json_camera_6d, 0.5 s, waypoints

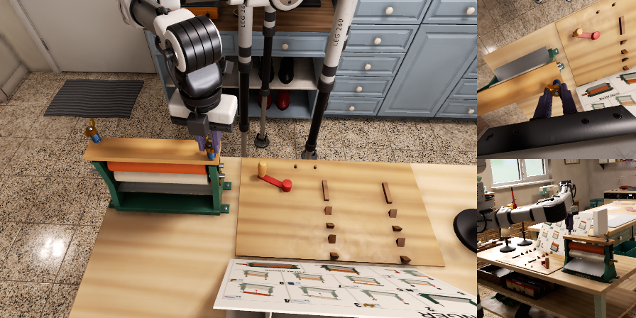R -58 -28 601, 2 60 80, 98 16 -15, 18. Base. Camera 707, -2 -60 -80
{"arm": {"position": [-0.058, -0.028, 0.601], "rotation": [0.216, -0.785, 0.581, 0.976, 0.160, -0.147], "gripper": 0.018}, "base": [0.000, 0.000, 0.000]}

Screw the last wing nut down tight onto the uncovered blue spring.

{"arm": {"position": [-0.059, -0.028, 0.601], "rotation": [0.986, -0.144, 0.079, 0.163, 0.788, -0.594], "gripper": 0.010}, "base": [0.000, 0.000, 0.000]}
